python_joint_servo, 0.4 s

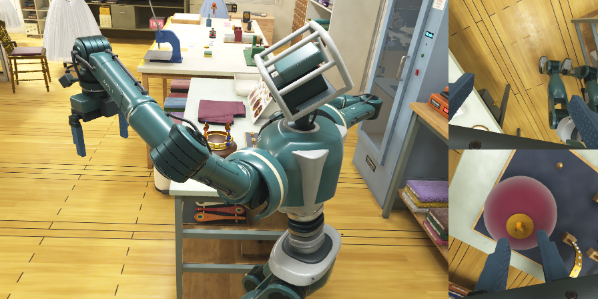R joints 89 106 -85 138 92 -92 -51, 247 -396 152, 0 -1 -100, 99 -13 0, 32. L joints 4 128 21 87 130 -112 11, 325 432 459, 0 0 -100, 0 -100 0, 110. Torso joints 421. Base. Camera -338 893 870, 50 -72 -48, -81 -59 5
right.servo_j([1.546, 1.856, -1.491, 2.401, 1.611, -1.606, -0.893])
right.gripper.move(0.032)
left.servo_j([0.066, 2.231, 0.360, 1.518, 2.264, -1.950, 0.190])
left.gripper.move(0.110)
torso.move(0.421)
base.move(0.000, 0.000, 0.000)

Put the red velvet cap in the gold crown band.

right.servo_j([1.547, 1.859, -1.491, 2.404, 1.611, -1.606, -0.894])
left.servo_j([0.072, 2.228, 0.359, 1.522, 2.263, -1.952, 0.192])
base.move(-0.003, 0.000, -0.010)
